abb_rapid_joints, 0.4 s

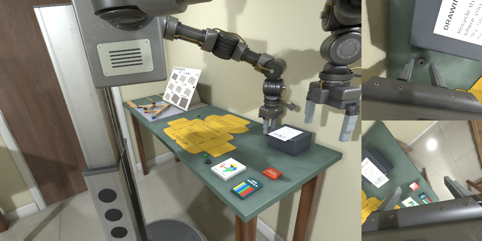R joints 91 25 -107 89 -73 1 154, 553 -212 1000, 0 0 -100, 0 -100 0, 110. L joints 71 1 -110 41 -63 2 -114, 597 119 832, 0 0 -100, -93 -37 0, 40. Torso joints 873. Base. Camera 112 -646 1261, 8 92 -38, 99 -13 -10
T_ROB_R: MoveAbsJ [90.8,25.5,-107.4,89.2,-73.0,0.9,153.8], vmax, fine, tool0;
T_ROB_R: g_MoveTo 110.0;
T_ROB_L: MoveAbsJ [71.0,0.7,-110.3,41.2,-62.6,2.0,-114.0], vmax, fine, tool0;
T_ROB_L: g_MoveTo 39.8;
Set_torso [872.7];
Set_base [0.0,0.0,0.0];

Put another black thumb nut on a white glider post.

T_ROB_L: MoveAbsJ [69.0,-1.2,-112.0,36.3,-60.5,3.4,-115.9], vmax, fine, tool0;
